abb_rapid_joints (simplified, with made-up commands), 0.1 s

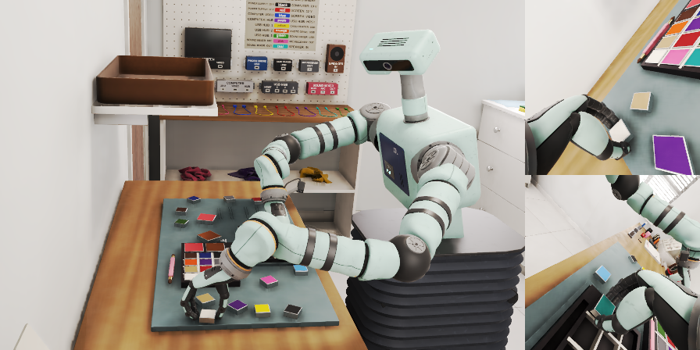R joints 90 12 -62 76 102 -74 8, 468 187 41, -3 -2 -100, 0 100 -2, 26, tips 13 18 105, 18 57 106, 3 57 106. L joints 52 61 -17 72 87 -76 18, 657 430 26, 0 -1 -100, -98 17 0, 33, tips 13 -16 105, 18 -61 105, 4 -62 105. Torso joints 149. Base. Camera 712 1386 626, -15 -94 -31, -99 14 5
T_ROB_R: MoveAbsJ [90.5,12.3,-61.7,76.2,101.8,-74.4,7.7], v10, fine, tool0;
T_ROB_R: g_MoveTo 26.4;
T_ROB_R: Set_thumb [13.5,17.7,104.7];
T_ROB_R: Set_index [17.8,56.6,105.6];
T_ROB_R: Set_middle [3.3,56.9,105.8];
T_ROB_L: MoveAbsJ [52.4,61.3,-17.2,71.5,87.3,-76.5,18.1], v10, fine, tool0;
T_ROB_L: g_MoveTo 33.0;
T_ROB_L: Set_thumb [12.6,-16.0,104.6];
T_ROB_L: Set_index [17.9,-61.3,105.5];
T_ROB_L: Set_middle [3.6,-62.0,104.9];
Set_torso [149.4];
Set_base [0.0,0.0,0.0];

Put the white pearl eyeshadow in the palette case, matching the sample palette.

T_ROB_R: MoveAbsJ [89.5,13.0,-61.7,78.2,99.1,-72.7,7.7], v80, fine, tool0;
T_ROB_R: g_MoveTo 11.4;
T_ROB_R: Set_thumb [12.9,23.6,103.9];
T_ROB_R: Set_index [17.6,52.4,104.7];
T_ROB_R: Set_middle [3.4,54.7,104.7];
T_ROB_L: g_MoveTo 24.7;
T_ROB_L: Set_thumb [12.6,-20.5,104.6];
T_ROB_L: Set_index [17.9,-55.3,105.5];
T_ROB_L: Set_middle [3.6,-58.0,104.9];
